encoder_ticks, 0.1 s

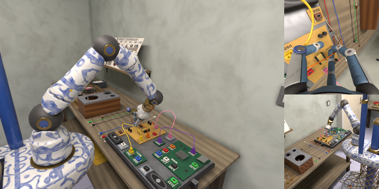R joints 17 37 7 105 43 55 -82, 513 62 127, 1 63 -78, 77 49 41, 15, tips 0 -32 146, 7 3 146, -7 3 146. Torso joints 564. Base. Camera 17 -637 588, 57 75 -33, 80 -60 2
2247,2467,2127,3241,2537,2679,1120,15,0,-32,146,7,3,146,-7,3,146,564,0,0,2048

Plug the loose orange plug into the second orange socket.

2273,2519,2143,3204,2593,2733,1159,14,0,-32,147,5,3,146,-5,3,146,564,0,0,2048
